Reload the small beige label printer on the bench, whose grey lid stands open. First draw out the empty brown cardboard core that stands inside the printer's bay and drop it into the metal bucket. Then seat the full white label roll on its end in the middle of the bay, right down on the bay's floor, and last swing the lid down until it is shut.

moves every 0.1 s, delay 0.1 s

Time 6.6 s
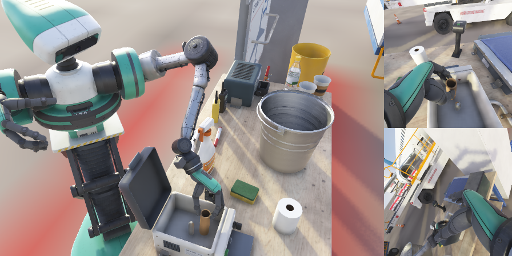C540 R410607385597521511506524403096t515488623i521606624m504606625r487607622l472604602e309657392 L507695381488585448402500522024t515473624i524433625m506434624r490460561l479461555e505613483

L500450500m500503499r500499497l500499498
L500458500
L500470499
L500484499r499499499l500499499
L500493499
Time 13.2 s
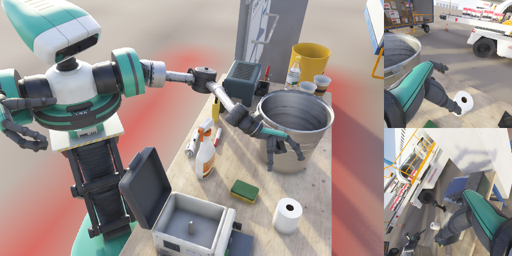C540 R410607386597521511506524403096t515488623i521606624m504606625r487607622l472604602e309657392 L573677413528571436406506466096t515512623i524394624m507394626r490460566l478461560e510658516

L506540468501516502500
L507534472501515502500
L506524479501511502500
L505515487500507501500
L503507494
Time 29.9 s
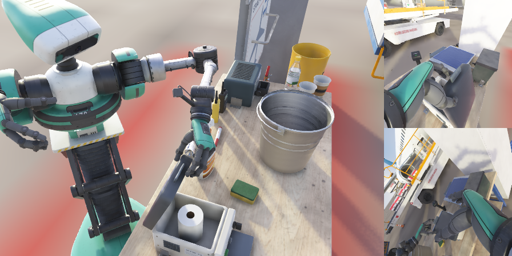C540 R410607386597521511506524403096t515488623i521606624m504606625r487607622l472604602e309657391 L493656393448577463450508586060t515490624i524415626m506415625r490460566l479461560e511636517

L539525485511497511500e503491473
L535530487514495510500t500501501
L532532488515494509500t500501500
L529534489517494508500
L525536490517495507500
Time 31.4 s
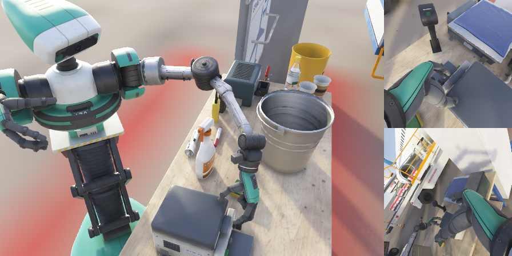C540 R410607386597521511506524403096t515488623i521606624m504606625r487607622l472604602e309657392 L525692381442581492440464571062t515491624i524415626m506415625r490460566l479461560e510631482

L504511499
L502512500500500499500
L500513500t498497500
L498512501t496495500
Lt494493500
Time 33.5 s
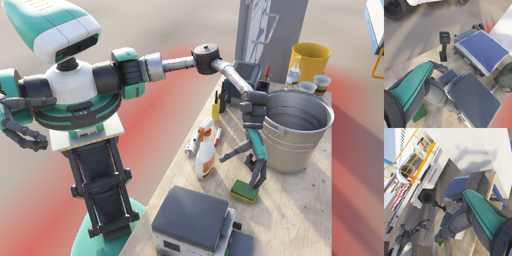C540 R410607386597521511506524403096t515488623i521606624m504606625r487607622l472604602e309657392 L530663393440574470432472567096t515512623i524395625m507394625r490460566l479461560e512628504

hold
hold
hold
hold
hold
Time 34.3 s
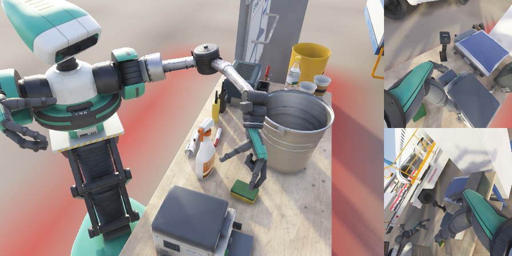C540 R410607385597521511506524403096t515488623i521606624m504606625r487607622l472604602e309657391 L530663393440574471432471567096t515512623i524395625m507394625r490460566l479461560e512628504

done
